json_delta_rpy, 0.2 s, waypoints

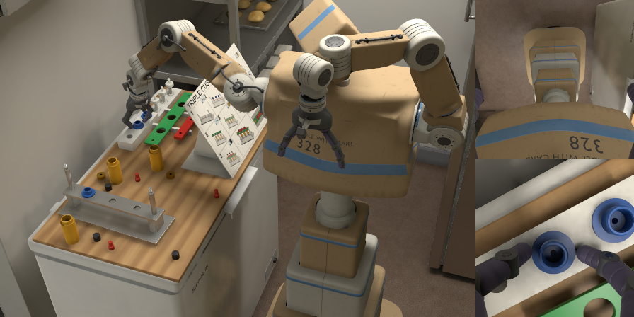R -166 -778 65, -15 -26 -95, -86 51 0, 40, tips 0 -29 146, 0 28 146. L 284 -9 434, 0 0 -100, 0 -100 0, 126, tips 0 75 146, 0 -74 147. Base. Camera 1434 300 1390, -72 -31 -63, -36 93 -5

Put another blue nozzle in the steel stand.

{"right": {"position": {"x": 1.6, "y": 0.4, "z": 4.0}, "rotation": {"roll": 0.1, "pitch": -0.2, "yaw": 0.1}, "grip": 0.25, "thumb": {"thumb_x": 0.0, "thumb_y": 4.0, "thumb_z": 1.0}, "index": {"index_x": 0.0, "index_y": -4.1, "index_z": 1.0}}, "left": {"position": {"x": -0.2, "y": -0.8, "z": 0.0}}, "base": {"forward": -0.1, "left": 0.0, "turn_left": 0.0}}
